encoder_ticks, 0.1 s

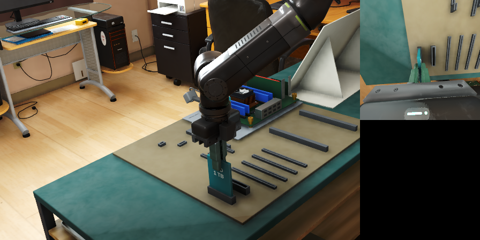R joints -47 35 90 0 55 48, 433 304 104, 0 0 -100, -1 -100 0, 6. Torso joints 475. Base. Camera -230 970 670, 69 -58 -43, -68 -73 -10
1514,2450,3067,2048,2675,2590,6,475,0,0,2048

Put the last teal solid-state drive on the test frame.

1520,2423,3050,2049,2717,2583,0,475,0,0,2048
